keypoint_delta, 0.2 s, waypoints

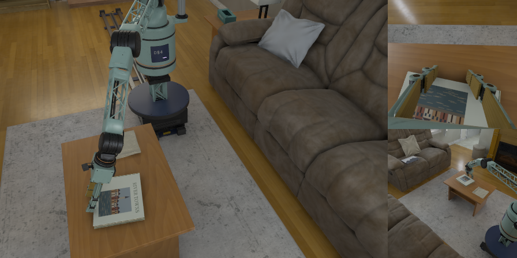R -466 1201 837, -39 89 -22, -29 11 95, 85. Base. Camera 1688, 1 67 75, 100 -1 0

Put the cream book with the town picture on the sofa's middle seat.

R532499505518502498501502482 B500500500
